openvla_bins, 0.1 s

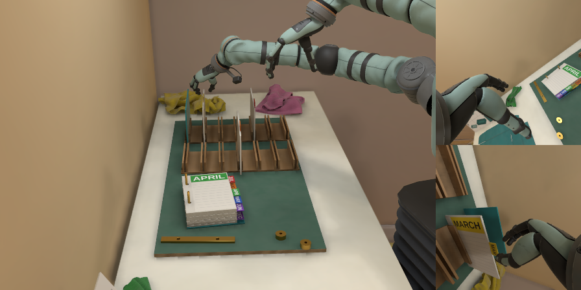R -45 -184 1769, -1 50 87, -99 10 -8, 26, tips 12 20 104, 20 58 105, 6 59 105. L 159 -161 1132, 3 90 44, 97 -13 19, 81, tips 13 10 103, 18 -89 104, 3 -90 105. Base. Camera 800, -3 -90 -44

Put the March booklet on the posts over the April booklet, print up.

126 128 133 126 131 131 83 128 128 128 128 128 128 128 128 128 128 128 128 128 128 128 255 128 128 128 128 128 128 128 128 128 128 128 128
